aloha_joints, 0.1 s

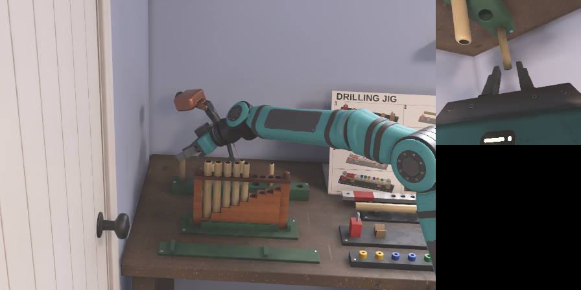R joints 33 23 83 42 32 -54, 923 -460 123, 78 -9 -61, 11 99 0, 32. Camera 376 1211 1008, 23 -87 -44, -96 -28 3
[0.570, 0.397, 1.448, 0.726, 0.555, -0.938, 0.29]

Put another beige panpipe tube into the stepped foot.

[0.569, 0.400, 1.450, 0.733, 0.548, -0.945, 0.29]
